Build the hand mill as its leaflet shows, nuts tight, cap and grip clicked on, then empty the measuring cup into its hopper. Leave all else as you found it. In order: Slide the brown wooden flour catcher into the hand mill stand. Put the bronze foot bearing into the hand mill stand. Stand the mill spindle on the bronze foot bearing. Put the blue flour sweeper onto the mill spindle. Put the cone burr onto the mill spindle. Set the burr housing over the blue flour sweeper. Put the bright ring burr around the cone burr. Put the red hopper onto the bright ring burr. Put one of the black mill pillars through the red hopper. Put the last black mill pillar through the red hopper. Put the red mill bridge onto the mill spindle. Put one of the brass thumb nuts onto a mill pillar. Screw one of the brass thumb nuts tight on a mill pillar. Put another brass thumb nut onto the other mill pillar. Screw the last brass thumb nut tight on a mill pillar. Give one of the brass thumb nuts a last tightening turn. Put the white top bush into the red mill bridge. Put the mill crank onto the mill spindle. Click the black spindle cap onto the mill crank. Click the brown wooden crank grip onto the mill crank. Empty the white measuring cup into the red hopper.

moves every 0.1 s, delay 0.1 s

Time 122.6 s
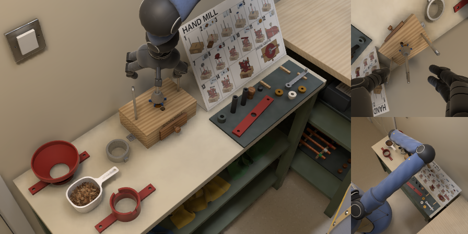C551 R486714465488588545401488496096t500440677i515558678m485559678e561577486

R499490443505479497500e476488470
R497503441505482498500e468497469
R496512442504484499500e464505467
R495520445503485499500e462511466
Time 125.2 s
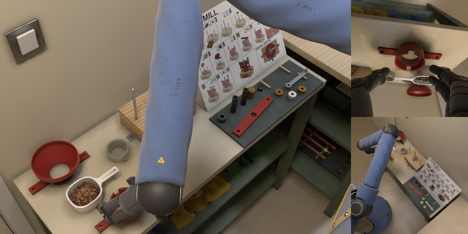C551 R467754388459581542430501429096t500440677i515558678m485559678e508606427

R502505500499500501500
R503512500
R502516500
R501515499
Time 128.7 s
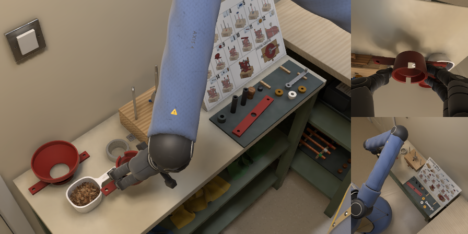C551 R473741408458581541430499428075t500451677i515549678m485548678e520593447

R510459538e540469540
R510458537e543470539
R509458538e546471538
R509458538e549474537
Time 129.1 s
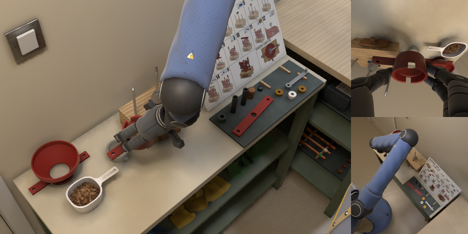C551 R477724425458581541430499428075t500451677i515549678m485548678e537578464

R510459538e551477536
R511461539e553481535
R510463541e555484534
R511469545e556491535
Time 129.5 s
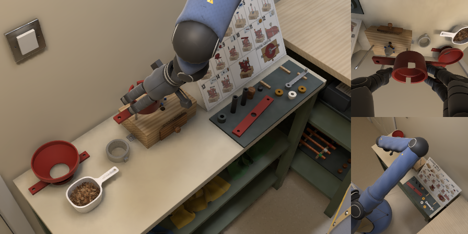C551 R481708443458581541430499428075t500451677i515549678m485548678e559567478

R512477547e555502538
R512494545e547527545
R510509539e535537541
R506517524
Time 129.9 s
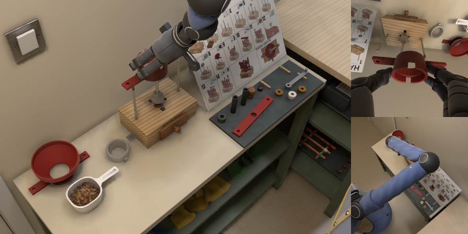C551 R486699463458581540430499428075t500451677i515549678m485548678e583568495

R502515508
R501508498
hold
hold
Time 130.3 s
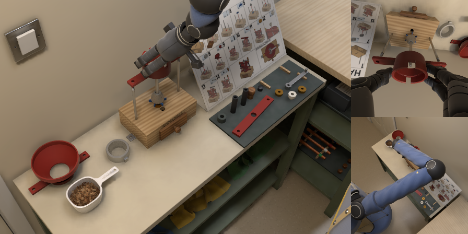C551 R488706470458581541430500428075t500451677i515549678m485548678e586576501

hold
hold
R500498499
hold
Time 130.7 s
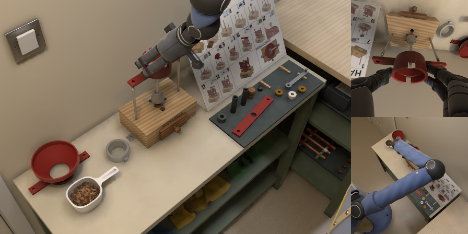C551 R488706470458581541430499428075t500451677i515549678m485548678e586577501

hold
hold
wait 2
R500497497
hold
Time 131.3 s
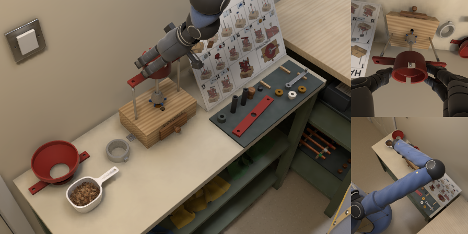C551 R488706470458581541430500428075t500451677i515549678m485548678e586576501

hold
hold
R500503499499500499500
R499506499
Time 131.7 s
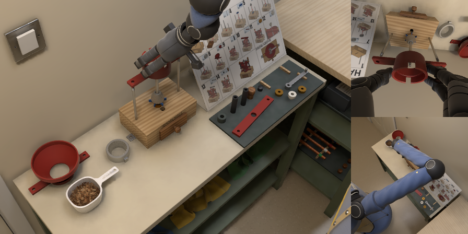C551 R488706470458581541430500428075t500451677i515549678m485548678e586576501

R499504498
R499500498
hold
R501498498
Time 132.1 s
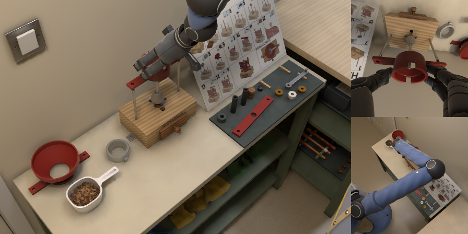C551 R487708470459582540430499429075t500451677i515549678m485548678e585578501

hold
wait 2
R500499498
hold
R500499498e502509505
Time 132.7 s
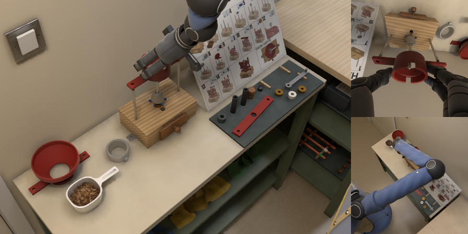C551 R487708470458582540430499428075t500451677i515549678m485548678e585578501

R501500498e503515508
Re504517509
R501499499
R500499498
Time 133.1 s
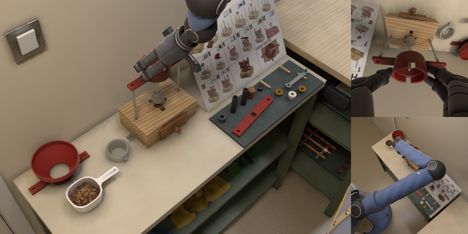C551 R487709469459582540430500429075t500451677i515549678m485548678e585582503

R500499498
R500500498
hold
R500500498
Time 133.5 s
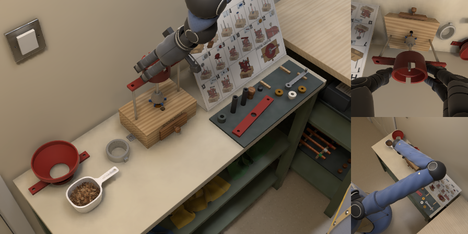C551 R487710470459582540430500429075t500450677i515548678m485548678e585583504

R500500498
R500502498
R500503498
R500503498
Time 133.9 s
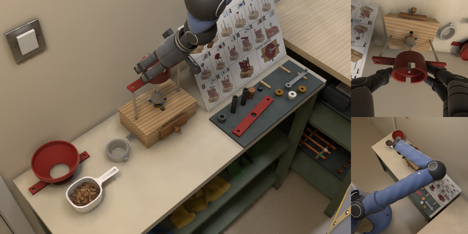C551 R487711470459582540430500429075t500450677i515548678m485548678e585584504

R501502498
R501498498
hold
hold
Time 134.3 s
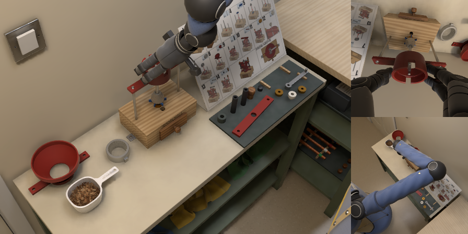C551 R487712470458582540430499429075t500450677i515548678m485548678e584585504

hold
R500498498
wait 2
R500499498500501500500
R500501498
hold
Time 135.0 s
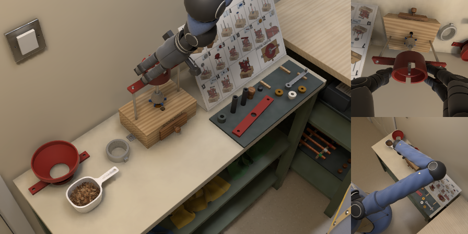C551 R487712470459582540430499429075t500450677i515548678m485548678e584585504

R500498498
hold
hold
hold
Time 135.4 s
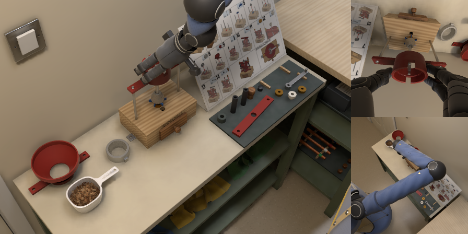C551 R487712470459582540430499429075t500450677i515548678m485548678e584585504

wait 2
R500498498500500500500
R501500499
R501501499
R501502499
R500498498
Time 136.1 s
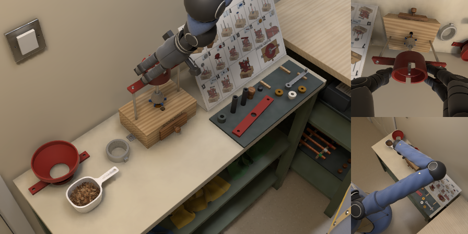C551 R487712470459582540430499429075t500450677i515548678m485548678e584585504

hold
hold
hold
hold
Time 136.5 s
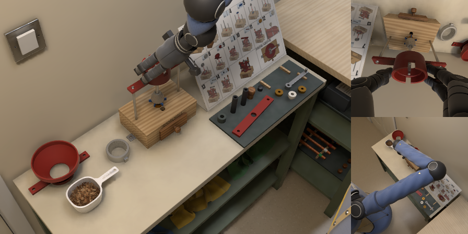C551 R487712470459582540430499429075t500450677i515548678m485548678e584585504

hold
R501499499
R501501500
R502502500
R501498498
R500498498
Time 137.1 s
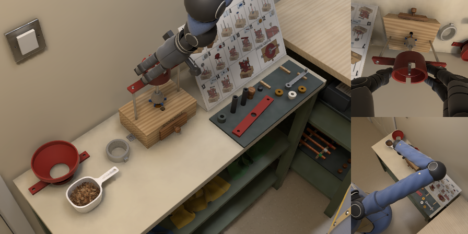C551 R488712470459582540430499429075t500451677i515549678m485548678e585586504

hold
hold
hold
hold
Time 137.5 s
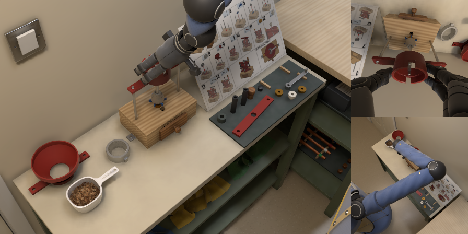C551 R487712470459582540430500429075t500451677i515549678m485548678e584585504

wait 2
R500499499499500501500
R501499499
R502499500
R503499500
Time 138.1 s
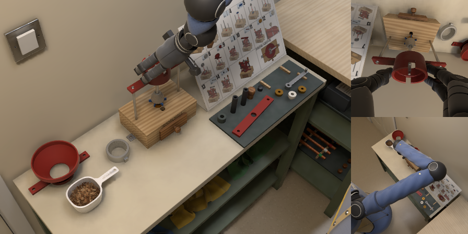C551 R487712470459582540430499429075t500451677i515549678m485548678e585586505

hold
hold
R500498499
R499498499
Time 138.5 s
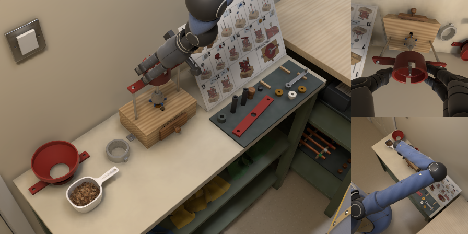C551 R488713470458582539430498429075t500451677i515549678m485548678e586586505

R498498499
R499498498
R501498497
R503497497
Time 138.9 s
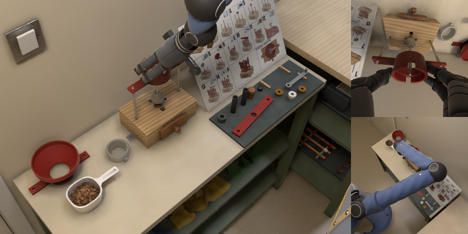C551 R487713470458582539430498429075t500451677i515549678m485548678e586587505

R503497497
R502498499
R500498500
R499498500
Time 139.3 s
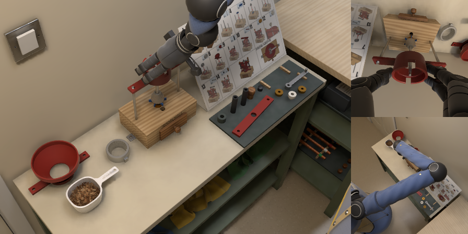C551 R488713470458582539430498429075t500451677i515549678m485548678e586587505

R499498501
R500498499
R501498497
R501498496
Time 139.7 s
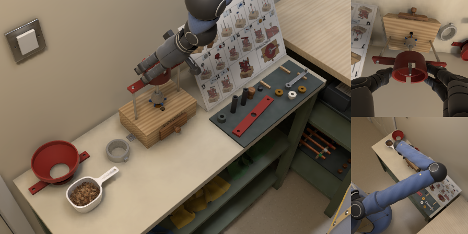C551 R487713470458582539430498429075t500451677i515549678m485548678e586587506

R501498496
hold
R501498500
R501498501
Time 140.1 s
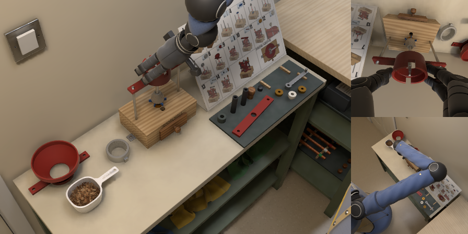C551 R488713470458582539430498429075t500451677i515549678m485548678e585587505

R501498501
R501498500
R501499498
hold
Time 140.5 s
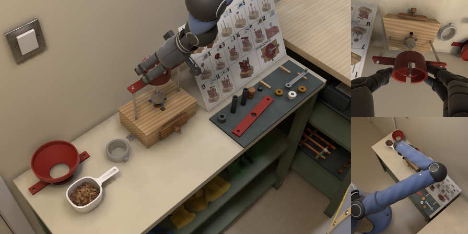C551 R488713470458582539430498429075t500451677i515549678m485548678e586587506

hold
hold
R500508499
R500519499e493514502
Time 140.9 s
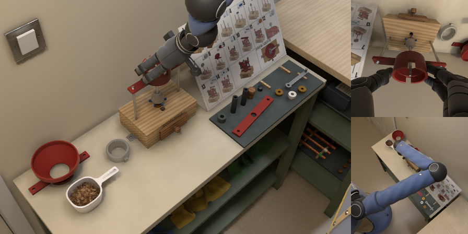C551 R488713470458582539430498429075t500451677i515549678m485548678e586587506

R500529498e489519502
R501535498e490528505
R501538498e494544511
R501537498e497548512
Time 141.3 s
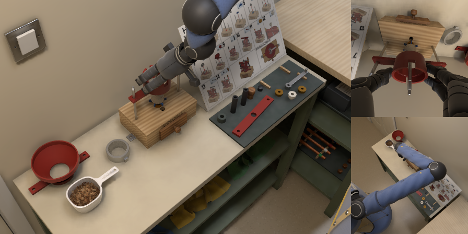C551 R488725470459582539430499429075t500451677i515549678m485548678e581595506

R501533499500500500500
R501527498
R501518498
R500511498
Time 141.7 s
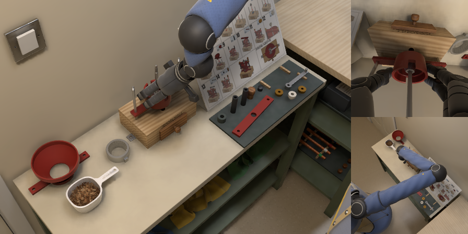C551 R488740470459582539430499429075t500451677i515549678m485548678e579610509

R501508498
R501506498
R500502499
hold
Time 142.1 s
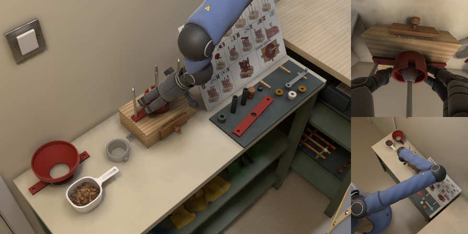C551 R488745470459582539430499429075t500451677i515549678m485548678e578614510

hold
R501500499t500514498i500489499m500490499
Rt500501500i500500501m500500501
Rt500498500i500501500m500501500
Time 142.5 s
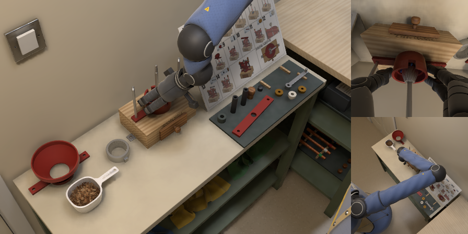C551 R488746470459582540430499429076t500450677i515549678m485549678e578614510

Rt500497500i500502500m500502500
R500500498t500496500i500503500m500503500
R500499498t500495500i500504500m500504500
Rt500497500
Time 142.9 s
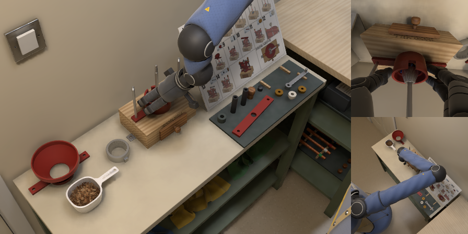C551 R488746470459582539430499429083t500447677i515552678m485552679e578615510

Ri500501500
hold
hold
R508495491t500502500i500499500m500499500e499496499
R514490483t500506500i500497500m500496500e495491496
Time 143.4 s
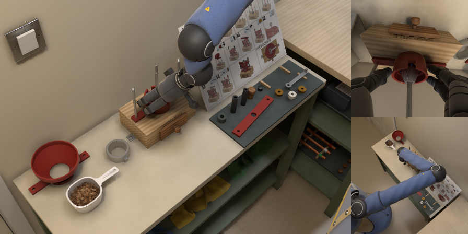C551 R488746470459582539430499429087t500445677i515554678m485554678e578615510

R511484474498505497500t500502500i500499500m500499500
R504482468495511495500t500499500
R495486463491518492500
R490495461488523490500e457484468
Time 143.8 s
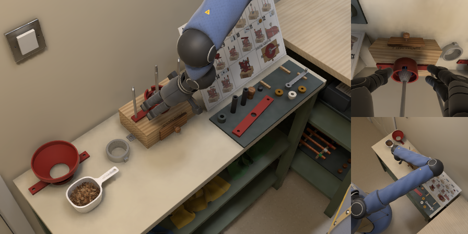C551 R492740458466586538423498437084t500447677i515553678m485553678e570608504

R487504459486525490500e458485466
R485510458485525492500e467501475
R481516460483525493500e476520486
R474521466483525495500
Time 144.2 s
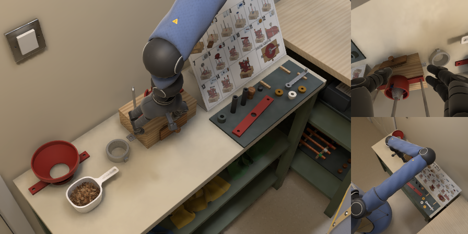C551 R487743441490596527405499469085t500446677i515553678m485553678e553604492

R463523477483525497500
R454522488484523499500
R451517498487518500500e493530499
R455513504491512501500
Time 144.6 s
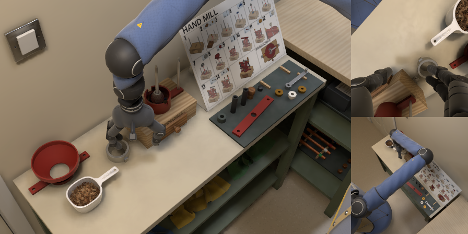C551 R470753432501600506400500503085t500446677i515553678m485553678e546618489

R465507506495506502500
R477504505
R489501503
R496499501
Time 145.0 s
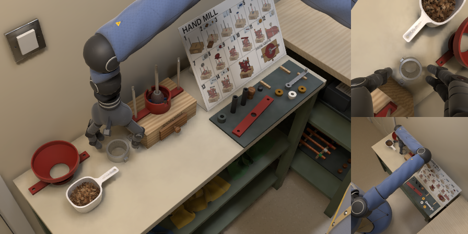C551 R457757434500600499401500511085t500446677i515553678m485553678e542625486

hold
hold
R500499499500500500500
hold
